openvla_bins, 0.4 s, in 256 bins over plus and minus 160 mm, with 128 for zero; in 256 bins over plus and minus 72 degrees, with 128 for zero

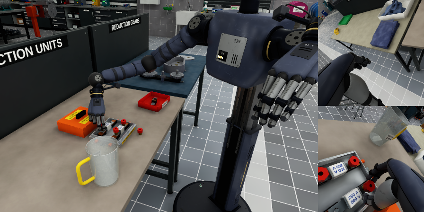R -277 94 1064, -2 88 48, 17 48 -86, 32, tips 15 24 124, 23 70 125, 7 70 125, -10 40 66, -21 40 59. L 239 4 448, -2 88 48, 82 -26 52, 96, tips 15 12 123, 21 -106 124, 4 -106 125, -13 -107 122, -28 -104 102. Base. Camera 659, 2 -88 -48

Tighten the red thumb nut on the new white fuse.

127 128 128 129 72 98 61 129 131 129 128 125 129 128 124 128 128 128 128 128 127 129 128 128 128 128 128 128 255 128 128 128 128 128 128 128 128 128 128 128 128 128 128 128 128 128 128
